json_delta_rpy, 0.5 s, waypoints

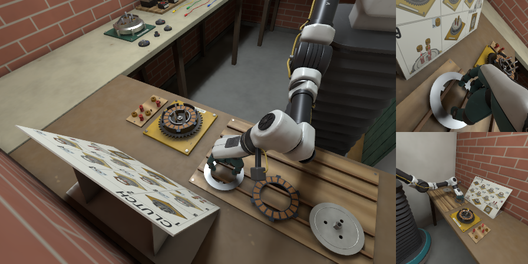R 563 -366 23, 0 0 -100, -2 -100 0, 24, tips 15 17 124, 21 78 126, 6 35 76, -9 33 67, -20 32 66. Base. Camera 868 -308 558, -59 -26 -76, -33 94 -6

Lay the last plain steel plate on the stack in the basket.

{"arm": {"position": {"x": -0.2, "y": 0.0, "z": -6.8}, "rotation": {"roll": 0.3, "pitch": 0.0, "yaw": -0.7}, "grip": 0.36, "thumb": {"thumb_x": 0.0, "thumb_y": -4.9, "thumb_z": 0.0}, "index": {"index_x": 0.0, "index_y": 11.0, "index_z": -1.0}, "ring": {"ring_x": 0.5, "ring_y": 0.1, "ring_z": 1.1}, "little": {"little_x": 1.5, "little_y": 0.3, "little_z": -0.7}}}
